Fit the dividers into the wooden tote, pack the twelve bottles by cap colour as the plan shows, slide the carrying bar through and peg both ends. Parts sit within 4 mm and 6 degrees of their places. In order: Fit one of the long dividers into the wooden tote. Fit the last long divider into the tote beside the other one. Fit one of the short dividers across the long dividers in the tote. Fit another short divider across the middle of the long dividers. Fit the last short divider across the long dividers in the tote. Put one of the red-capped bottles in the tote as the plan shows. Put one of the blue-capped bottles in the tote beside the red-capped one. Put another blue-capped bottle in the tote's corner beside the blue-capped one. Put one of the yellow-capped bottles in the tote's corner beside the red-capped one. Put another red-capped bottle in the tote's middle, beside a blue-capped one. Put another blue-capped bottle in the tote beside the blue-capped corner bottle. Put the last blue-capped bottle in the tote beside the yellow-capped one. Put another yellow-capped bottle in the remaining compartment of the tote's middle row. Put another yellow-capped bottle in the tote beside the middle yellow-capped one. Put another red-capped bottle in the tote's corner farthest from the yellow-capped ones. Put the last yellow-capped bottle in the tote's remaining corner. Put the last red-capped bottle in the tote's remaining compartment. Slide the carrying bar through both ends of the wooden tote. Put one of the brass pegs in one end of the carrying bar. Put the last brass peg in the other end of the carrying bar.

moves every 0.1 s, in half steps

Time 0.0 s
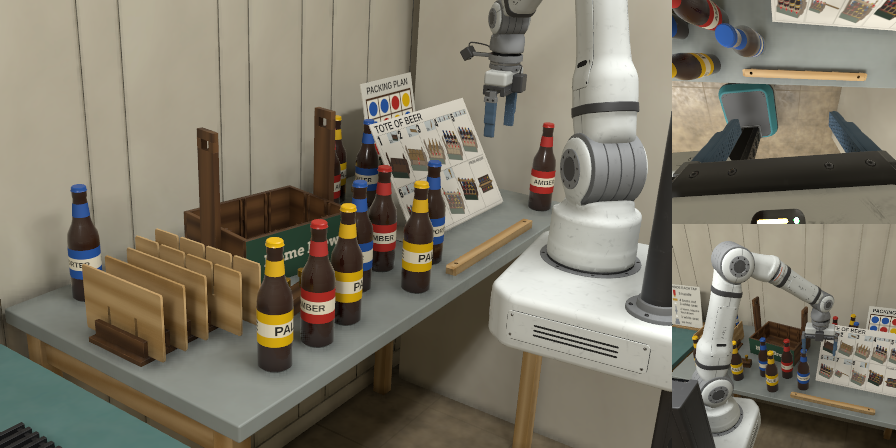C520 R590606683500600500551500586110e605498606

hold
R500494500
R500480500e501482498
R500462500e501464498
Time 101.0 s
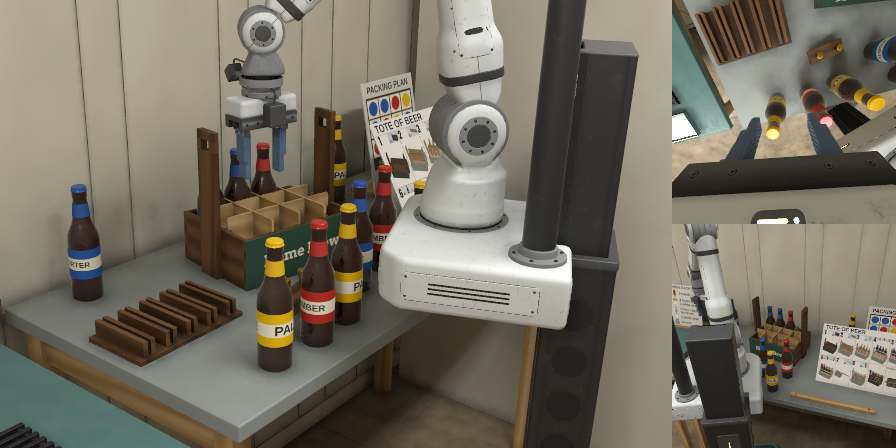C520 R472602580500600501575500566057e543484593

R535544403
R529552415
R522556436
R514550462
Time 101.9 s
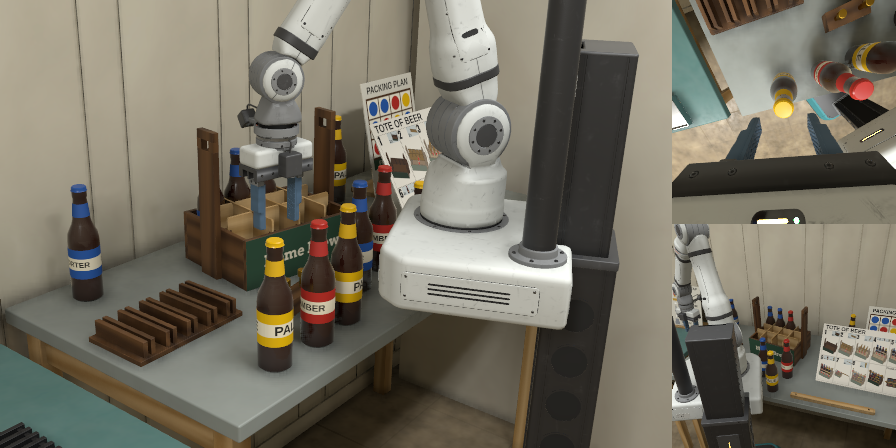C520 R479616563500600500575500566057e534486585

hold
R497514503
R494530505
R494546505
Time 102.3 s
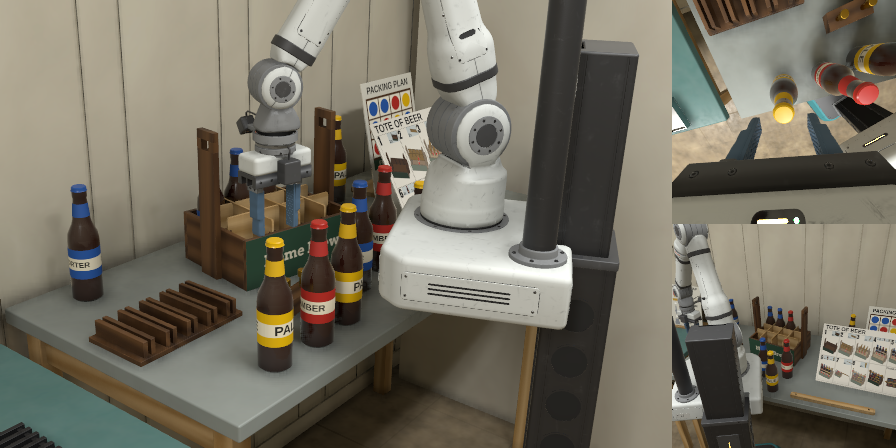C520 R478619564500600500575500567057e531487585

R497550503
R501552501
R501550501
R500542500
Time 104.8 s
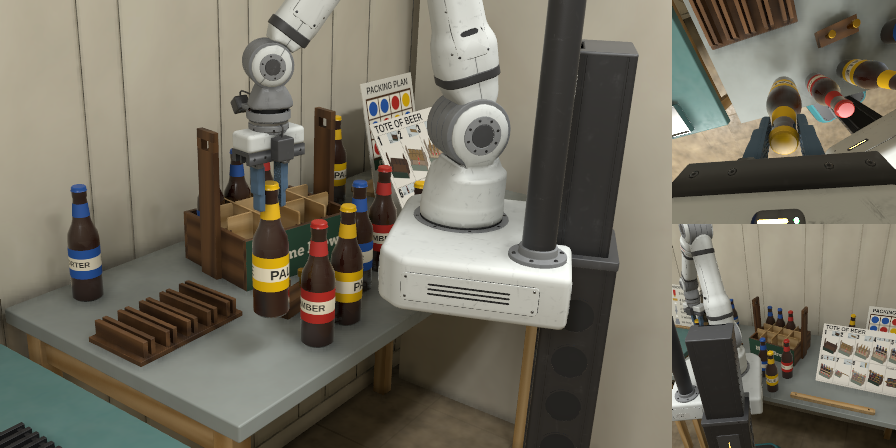C520 R475610574501600500575500566031e536485589

R476420580
R476426586
R478430590
R479436597
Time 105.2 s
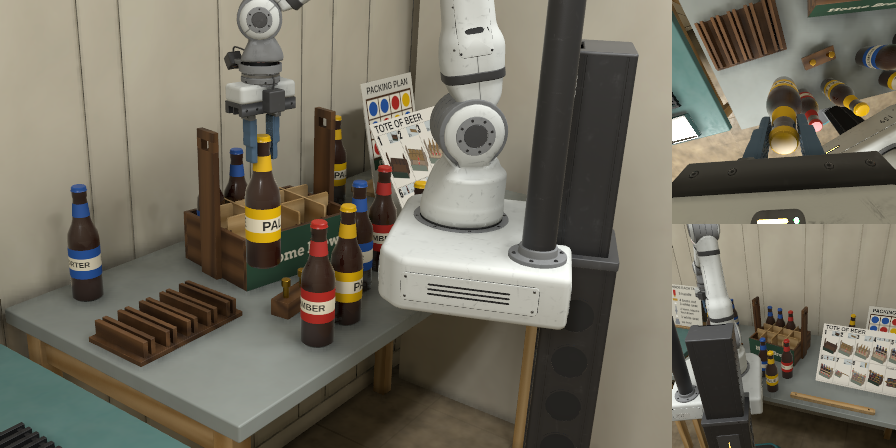C520 R470595591501600500575500566031e545483594

R480440598
R483444601
R484448603
R486450604
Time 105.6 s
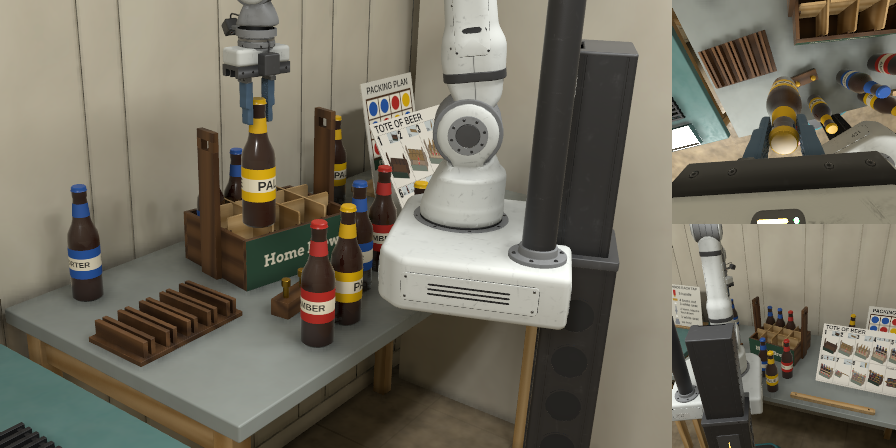C520 R468586609500600500575500566031e548483597

R487452606
R491454607
R493456609
R495460609
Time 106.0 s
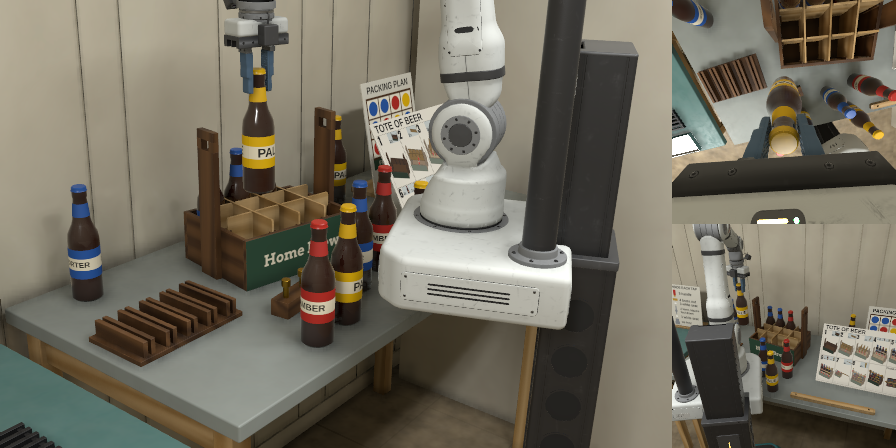C520 R466576633500600499575500566031e546483600

R497462610
R498464612
R501464612501500501500
R504468615
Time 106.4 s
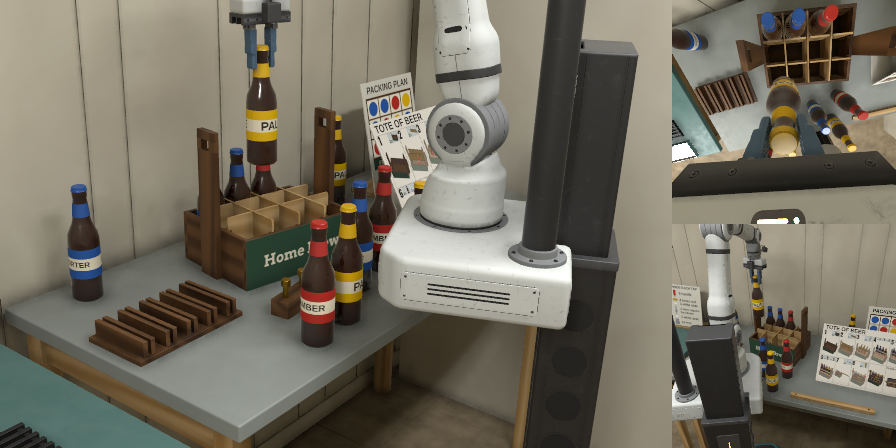C520 R466570653500600499575500566031e541485606

R507470615
R509476615
R511478614
R515482612
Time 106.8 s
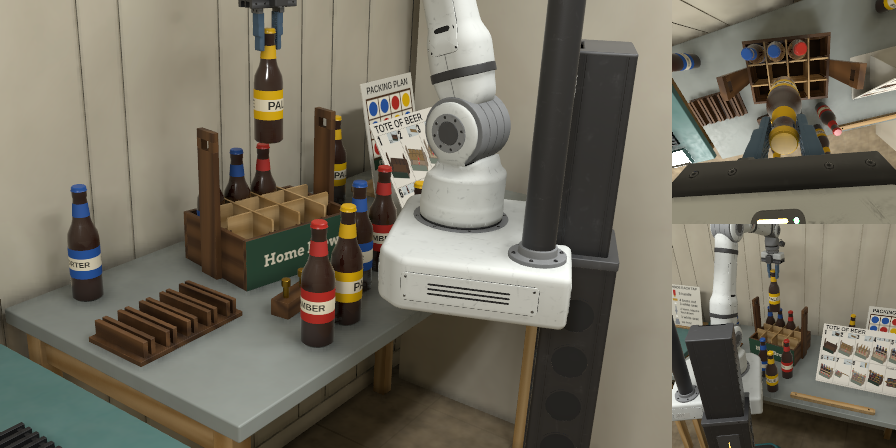C520 R468564679500600500575500566031e535487615

R518488612
R521496612
R522506611
R525524603
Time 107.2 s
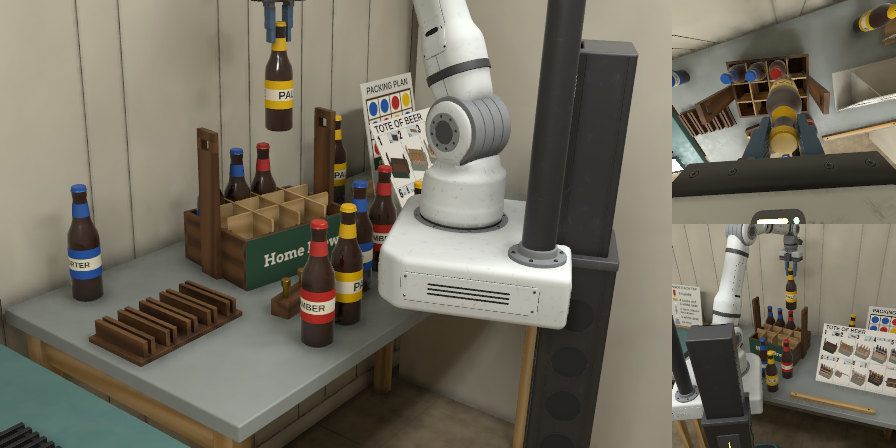C520 R472564699500600500575500566031e530492628

R526544588
R518568560
R510584531
R505592509
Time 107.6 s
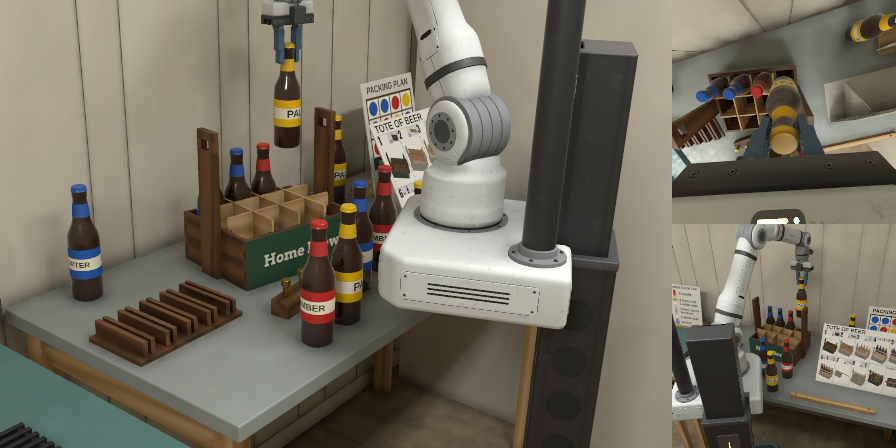C520 R476579713499600500575500566031e528497638

R503588500
R500570497
R500548497
R500522497
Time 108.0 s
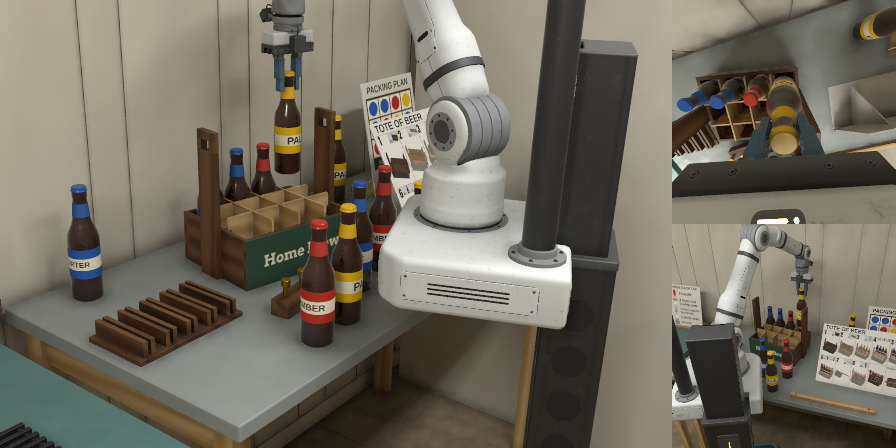C520 R476593713500600500575500566031e525500642

hold
hold
R500510500
R499524499
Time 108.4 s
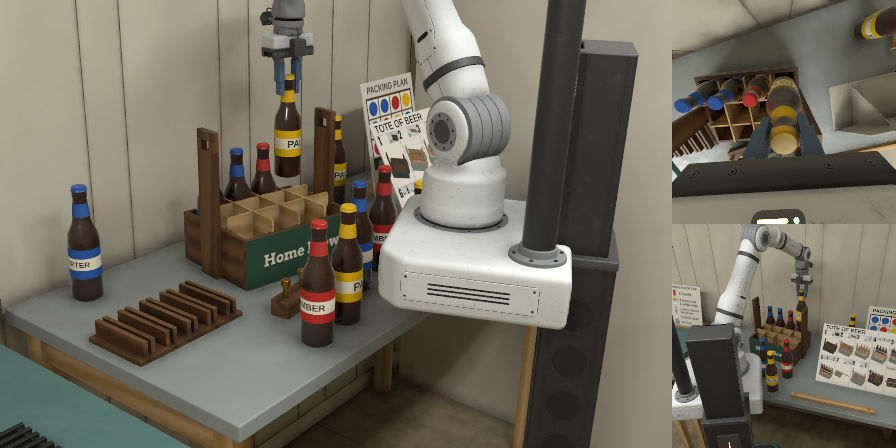C520 R476594713500600500575500566031e525500642

R499534499
R500532500
R501534499
R501536499
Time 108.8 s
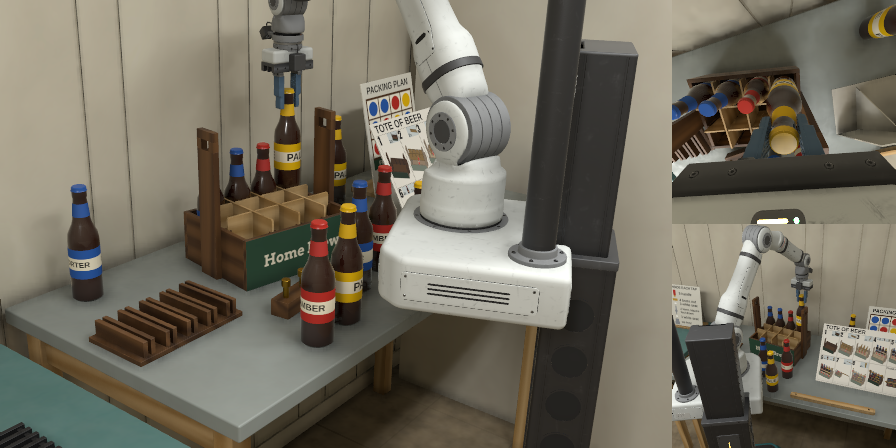C520 R476603713500600500575500566031e523502644

R501550499
R500566500
R501576499
R501574499
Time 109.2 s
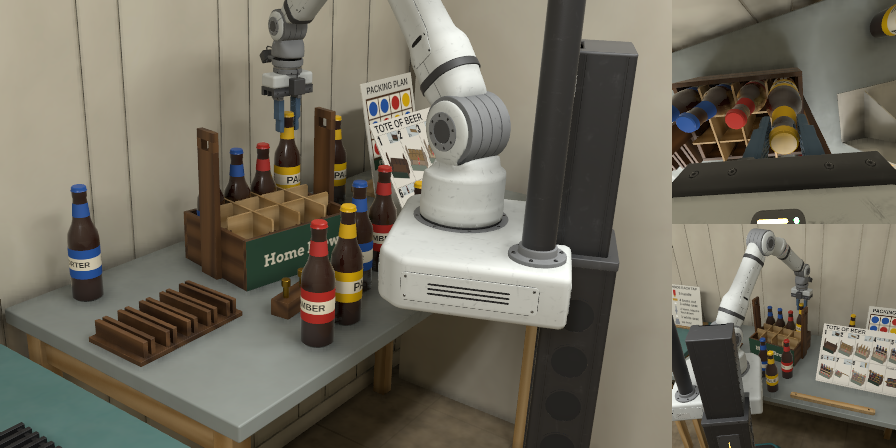C520 R475618713499600500575500566031e520507648

R501568499
R500560500
R500544500
R501528499
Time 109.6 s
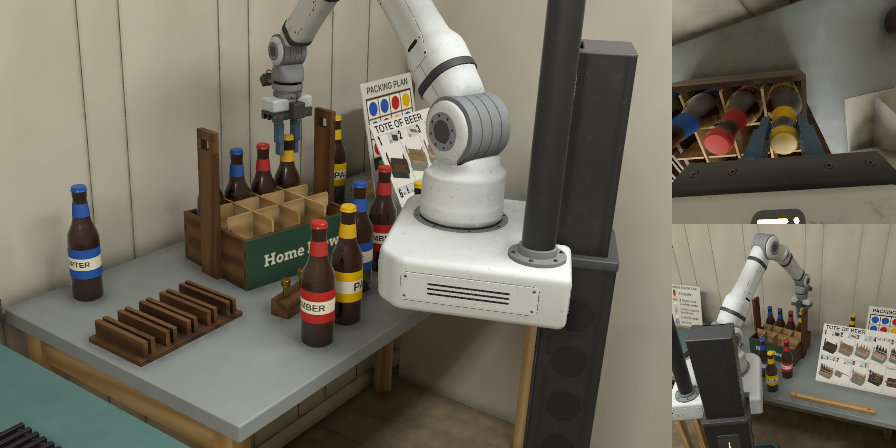C520 R475629713500600500575500566031e517512653

R501512499
hold
hold
hold
R501498499500500500515
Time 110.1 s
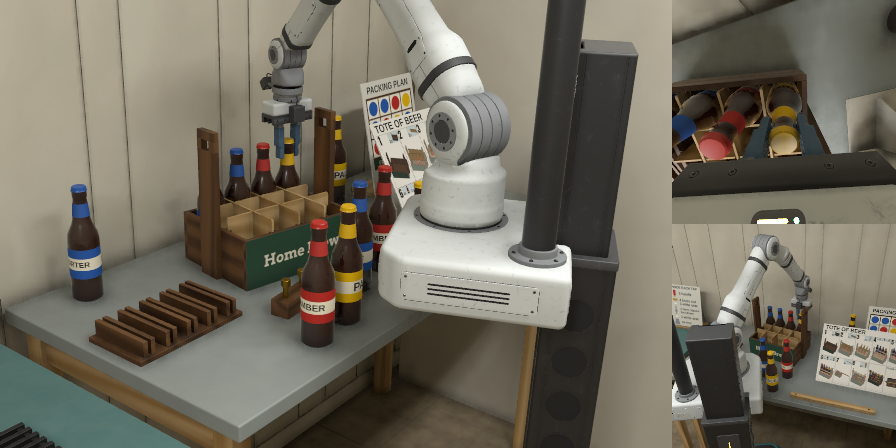C520 R475631713500600500575500566031e516513654

hold
hold
hold
hold
hold
